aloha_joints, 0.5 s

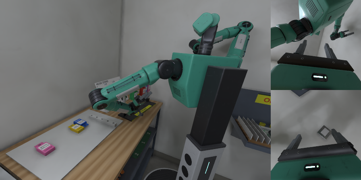R joints 155 34 -121 138 -69 114 -94, 362 -285 552, 25 -78 -57, 25 63 -74, 110. L joints -5 65 -47 116 1 101 77, 215 260 298, -32 -53 78, 68 -71 -20, 65. Torso joints 794. Base. Camera -608 605 608, 91 -27 -31, -25 -96 9
[-0.095, 1.139, -0.825, 2.031, 0.020, 1.761, 1.343, 0.59, 2.712, 0.585, -2.107, 2.404, -1.205, 1.990, -1.640, 1.00, 0.794, 0.000, 0.000, 0.000]

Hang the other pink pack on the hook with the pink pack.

[-0.129, 1.308, -0.778, 2.039, -0.113, 1.785, 1.230, 0.59, 2.712, 0.586, -2.108, 2.405, -1.206, 1.990, -1.640, 1.00, 0.794, 0.000, 0.000, 0.000]
